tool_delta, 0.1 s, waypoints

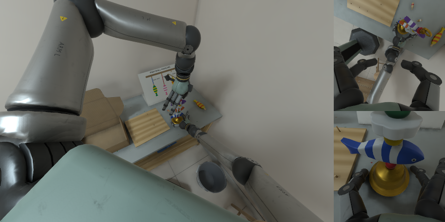R 93 786 527, -42 49 77, 84 -11 53, 99, tips 0 -60 144, 23 103 128, 0 56 147, -23 103 128. L 69 442 414, 0 100 -1, 66 1 75, 50, tips 0 34 130, 23 -103 129, 0 -33 132, -23 -103 129. Base. Head 23 52. Camera 809, 0 79 62, 100 0 0

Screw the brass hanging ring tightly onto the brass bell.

R494494468500500500498t500501500i500500500m500500500r500500500 L500500501500500500501t500500500i500500500m500499500r500501500 B500500500 E502499
